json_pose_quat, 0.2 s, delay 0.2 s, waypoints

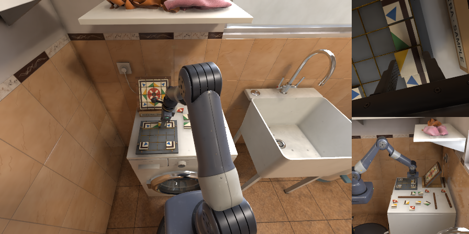R 574 165 49, 2 31 -95, 100 -7 0, 44. Base. Camera 20 145 711, 66 -7 -75, -11 -99 0
{"arm": {"position": [0.574, 0.165, 0.049], "rotation": [0.105, -0.723, -0.673, -0.115], "gripper": 0.044}, "base": [0.000, 0.000, 0.000]}

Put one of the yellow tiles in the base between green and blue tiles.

{"arm": {"position": [0.575, 0.165, 0.036], "rotation": [0.106, -0.726, -0.670, -0.114], "gripper": 0.040}}
